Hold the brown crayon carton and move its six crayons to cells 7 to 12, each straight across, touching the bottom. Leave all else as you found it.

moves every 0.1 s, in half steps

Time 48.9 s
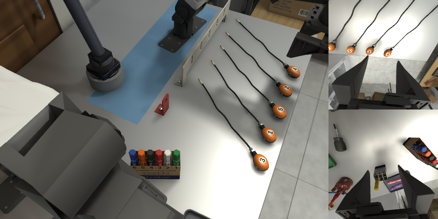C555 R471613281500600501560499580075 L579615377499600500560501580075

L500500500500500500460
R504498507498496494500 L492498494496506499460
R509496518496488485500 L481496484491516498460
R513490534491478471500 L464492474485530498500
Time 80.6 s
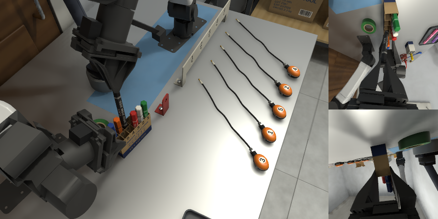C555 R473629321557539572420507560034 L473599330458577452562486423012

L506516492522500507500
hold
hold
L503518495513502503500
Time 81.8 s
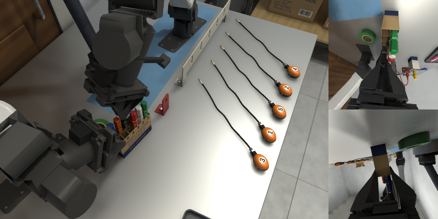C555 R473629321557539572420507560034 L474615326454581464562500422012

L505516505502502501500
L505522505503502503500
L505522505503502503500
hold
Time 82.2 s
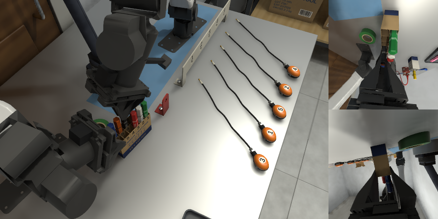C555 R473629321557539572420507560034 L474615326452580464562501421012

hold
L503522505504502499511
hold
hold
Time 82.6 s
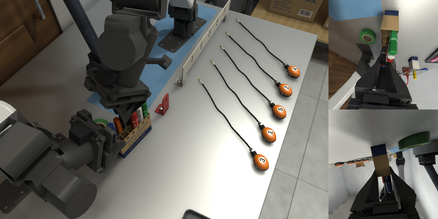C555 R473629321557539572420507560034 L474615326452580464562501421023

hold
L502502499
L501476496500500500500
L507458496498500501500
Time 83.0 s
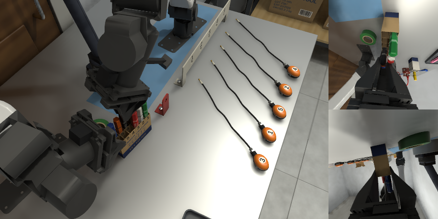C555 R473629321557539572420507560034 L474615326452580465562502421023

L517450495496500501500
L530464505
L537484515499502498500
L531500515
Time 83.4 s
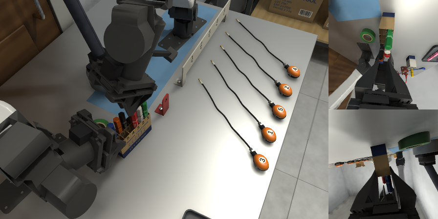C555 R473629321557539572420507560034 L478611327453581465562502421023

L517514508
L502528501
L493532498500500500500
L493528496
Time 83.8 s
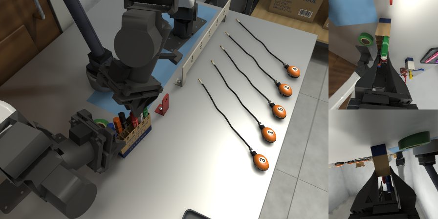C555 R473629321557539572420507560034 L480614327453581465561501421023

L495522495502500499500
hold
hold
hold
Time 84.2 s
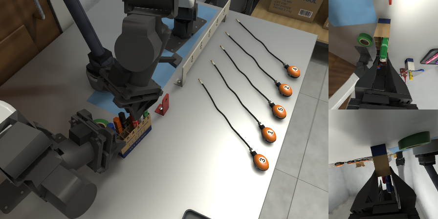C555 R473629321557539572420507560034 L479616327453581465561501421023

L496510499502500499486
hold
hold
hold
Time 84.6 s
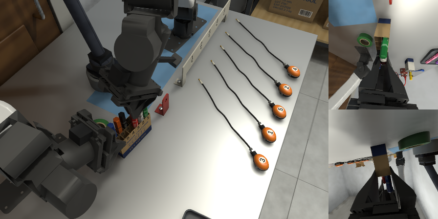C555 R473629321557539572420507560034 L479615327453581465561501421014

L498498499
L498472499500500500490
L498446499
L499426496499500498500
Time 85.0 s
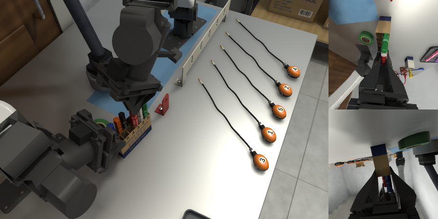C555 R473629321557539572420507560034 L480610327453581465561501421014

L499422496
L501422498
L497432505498500499500
L491446513491500496500
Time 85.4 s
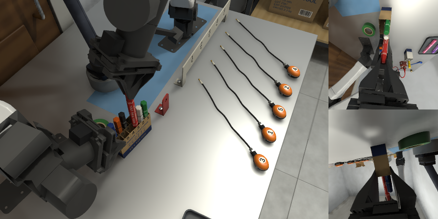C555 R473629321557539572420507560034 L480598327454581464561500421014

L487466522482500494500
L482476536471500491500
L481486540465500491500
L481496538465500491500
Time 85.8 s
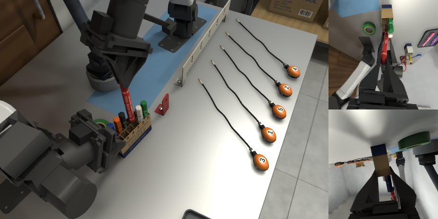C555 R473629321557539572420507560034 L477596332458577453561485422014

L486502524472498495500
L493504514
hold
hold
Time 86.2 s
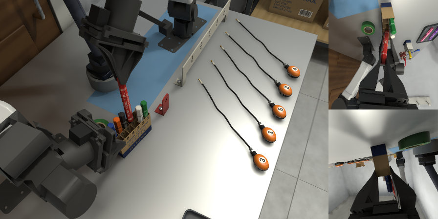C555 R473629321557539572420507560034 L475597334459574446560478424014

hold
L497506503496498499500
L495516503498496499500
L490518509498496501500
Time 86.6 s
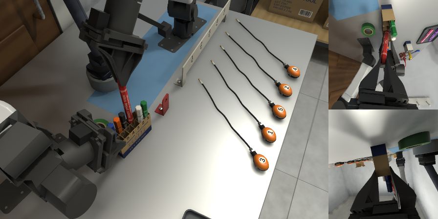C555 R473629321557539572420507560034 L475599335460574446561477424014

L487508514
L493510520
L499508519
L505508513509500502500
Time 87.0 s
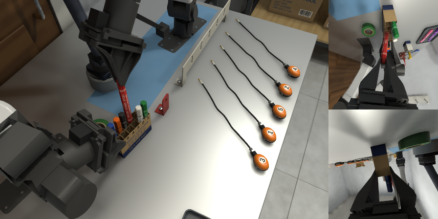C555 R473629321557539572420507560034 L474600336461573444562476425014

L511512501519500503500
L513514486531502508500
L516518473540502512500
L513518478534500510500
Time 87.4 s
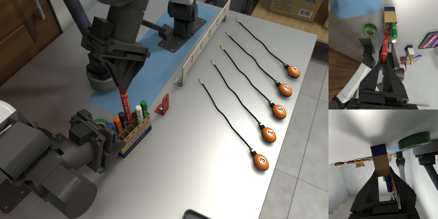C555 R473629321557539572420507560034 L476601332457578455562490422014

hold
L506506500509500502500
L505504503506500500500
hold
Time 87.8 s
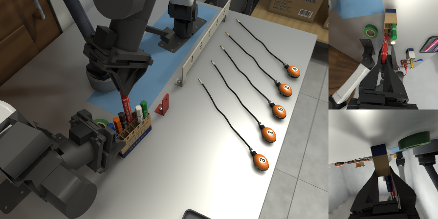C555 R473629321557539572420507560034 L477602331455579458562494422014

hold
L504514493513502501500
L503528481519502503500
L502554483516502504500
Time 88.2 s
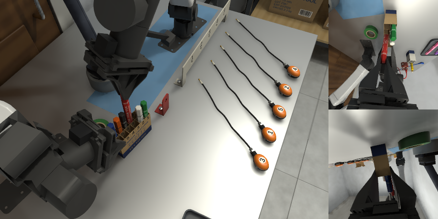C555 R473629321557539572420507560034 L477604329454581463562499422014

L500570492
L499570498
L500564500
L502544501
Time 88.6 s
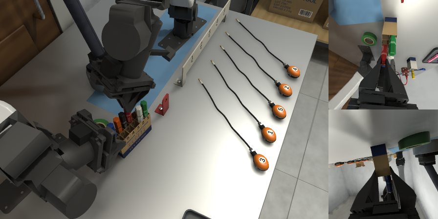C555 R473629321557539572420507560034 L477613329454581464562501422014

hold
hold
hold
L500508500500500500510
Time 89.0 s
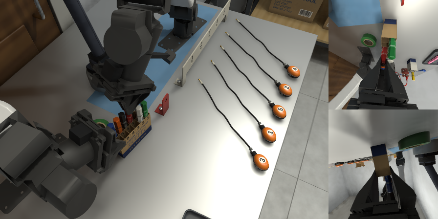C555 R473629321557539572420507560034 L477615329454581464562501422014

hold
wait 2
L500502500
L501484498498500501500
L504462499
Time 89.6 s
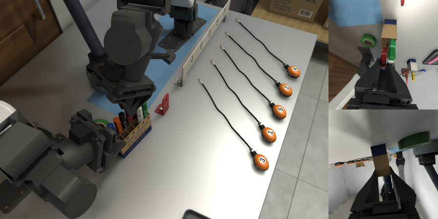C555 R473629321557539572420507560034 L477615329454581464562501422024

L511450501
L523452502496502501500
L535472507498502501500
L538492513500502500500
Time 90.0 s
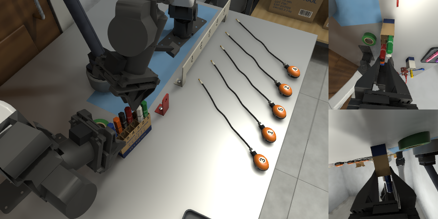C555 R473629321557539572420507560034 L480611330454582465562501421024

L524506506
L511520503498500501500
L498530501
L494530500500502500500
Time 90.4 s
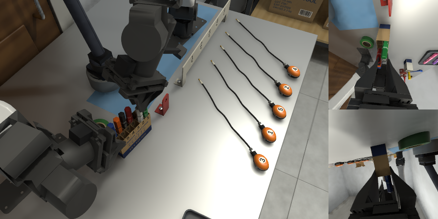C555 R473629321557539572420507560034 L482614331454582466562501421024

L495520497
hold
L498512501502500499500
hold
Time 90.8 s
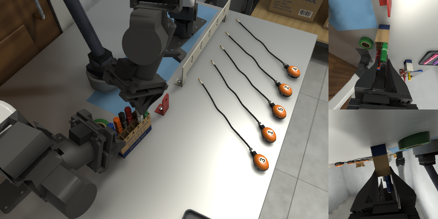C555 R473629321557539572420507560034 L482615330454582465562501421024

L499512502502500499486
L498512501
hold
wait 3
L498510501502500499490
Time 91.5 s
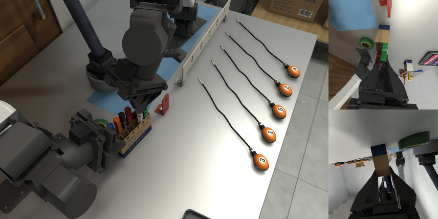C555 R473629321557539572420507560034 L482616330454582465562501421014

hold
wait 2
L498506501
L498484501499500498500
L498458501
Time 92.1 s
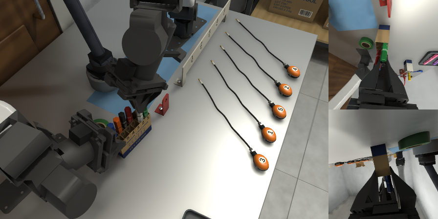C555 R473629321557539572420507560034 L482615330454582465562501421013

L499430498
L501416498
L499416498
L500426500
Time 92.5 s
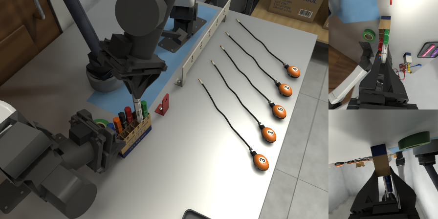C555 R473629321557539572420507560034 L482601330454582465562500421013

L496442507495500497500
L489458515486500495500
L485476529475500492500
L483484537466500490500
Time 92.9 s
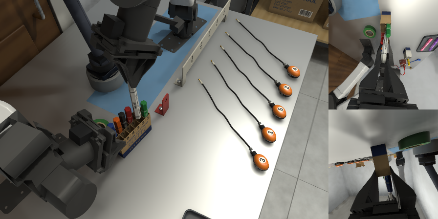C555 R473629321557539572420507560034 L480596333457580458561492421013

L483494539465498491500
L485502531469498492500
L490506519480498495500
hold
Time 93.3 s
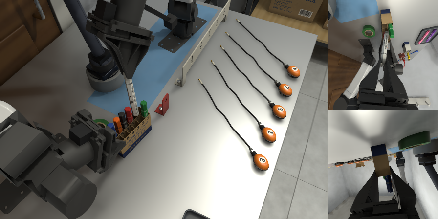C555 R473629321557539572420507560034 L478597338461575447561477424013

hold
hold
L497506503496498501500
L493514504
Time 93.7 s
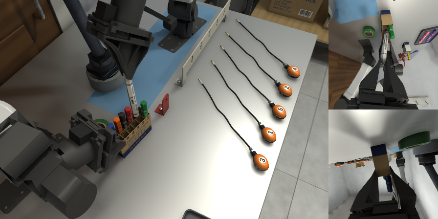C555 R473629321557539572420507560034 L478598338461575446561477424013

L488516509
L485508514497498503500
L491506521
L499508521
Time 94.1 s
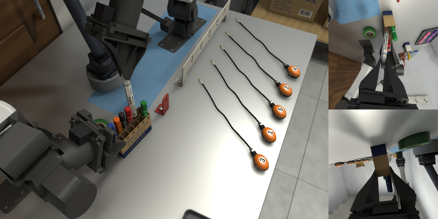C555 R473629321557539572420507560034 L477599340461573444562476425013

L505510513509500502500
L511512503517500504500
L513516486531502508500
L516520473540500512500
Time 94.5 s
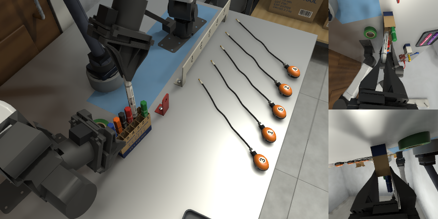C555 R473629321557539572420507560034 L478600337459576450562483423013

L515520478535500509500
hold
hold
L505504505506500500500
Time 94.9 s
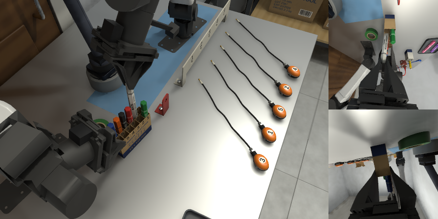C555 R473629321557539572420507560034 L479601335456579458563493422013

hold
hold
L504518493513502503500
L506532482518502506500
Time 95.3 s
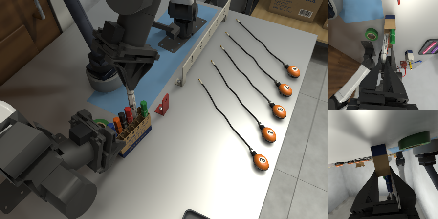C555 R473629321557539572420507560034 L479602334455580460562496422013

L504556484
L498570494507502502500
L498570499
L502566499
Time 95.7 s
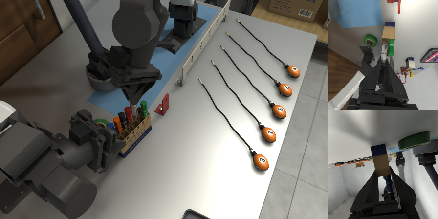C555 R473629321557539572420507560034 L480613333454581464562500422013

L502542499
L502524499
hold
hold
L502512499501502502510
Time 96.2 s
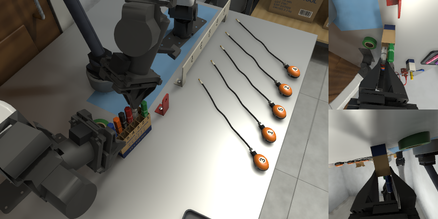C555 R473629321557539572420507560034 L480615333454581463562500422013

hold
hold
L502510501502500499500
L502506501
L500486500
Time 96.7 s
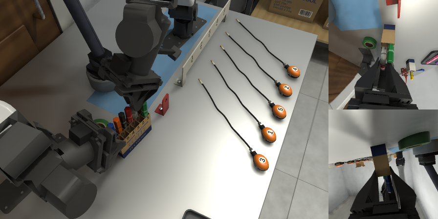C555 R473629321557539572420507560034 L480615333453580463562500422023

L501466498500500500500
L512454497
L523458500498500499500
L533480508499502498500
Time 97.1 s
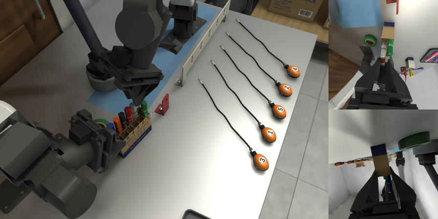C555 R473629321557539572420507560034 L480611333453581464562501422023

L535498514503502497500
L522510507
L509520502498502501500
L496530499
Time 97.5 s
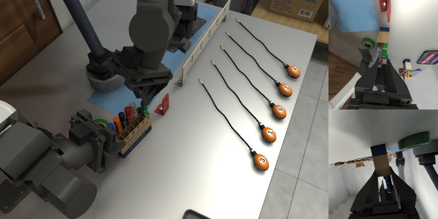C555 R473629321557539572420507560034 L485612333455582465562501421023

L491534498502500501500
L493524498
hold
hold
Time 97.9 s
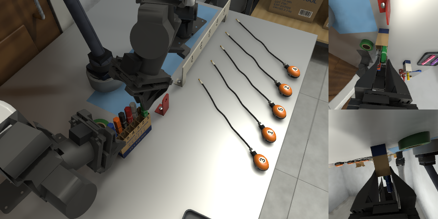C555 R473629321557539572420507560034 L484615333454582465562500421023

hold
L497516503504502499486
hold
L497514503
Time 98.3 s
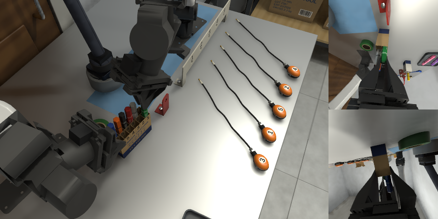C555 R473629321557539572420507560034 L484616333454582465561500421014

hold
hold
hold
L497512503502500499490
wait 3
L497498503
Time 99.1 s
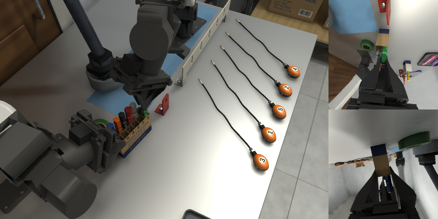C555 R473629321557539572420507560034 L484615333454582465562500421013

L496470501498502501500
L498442501
L498418499
L498410499500500500500
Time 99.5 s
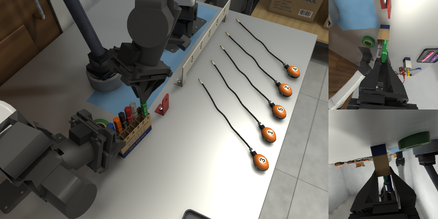C555 R473629321557539572420507560034 L484609333454582465561501421013

L498414499
L495430503498500499500
L490452511491500496500
L487472522482500492500
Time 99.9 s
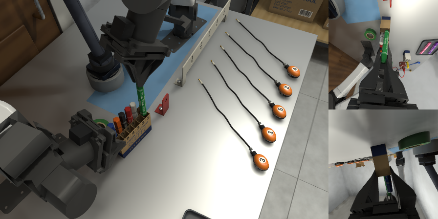C555 R473629321557539572420507560034 L484597333455581464561499421013

L484480533471500491500
L483488539465498491500
L484500535465498491500
L488506524473498492500
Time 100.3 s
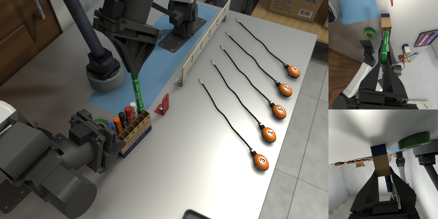C555 R473629321557539572420507560034 L481596339460576448561480423013

hold
L495502505
hold
hold
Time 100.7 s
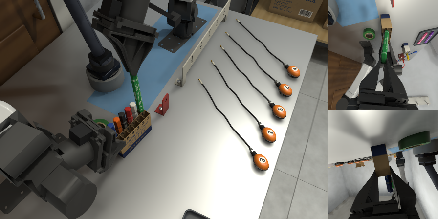C555 R473629321557539572420507560034 L480597340461575446560477424013

L497506503494498502500
L495514505
L490514511495498503500
L488508516497498503500
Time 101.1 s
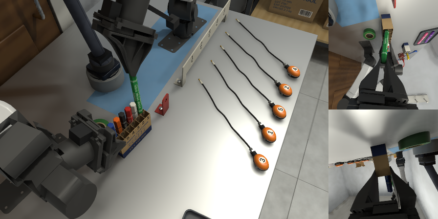C555 R473629321557539572420507560034 L479599341461573444561475425013

L491510521
L495510522502500501500
L504514514511500501500
L508514500517500504500
